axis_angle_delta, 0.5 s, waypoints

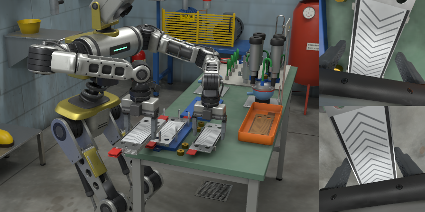R 419 -251 117, -1 0 -100, 96 28 -1, 80. L 489 63 16, 0 0 -100, 96 28 0, 96. Base. Camera 1244 -1231 708, -57 74 -36, 80 61 0

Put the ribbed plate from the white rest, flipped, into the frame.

right position: 0.0 0.0 0.2; rotation: -0.38 0.92 -0.08 0.1; gripper: 7.0
left position: 0.0 0.0 0.6; gripper: 6.9
base: 0.0 0.0 0.0
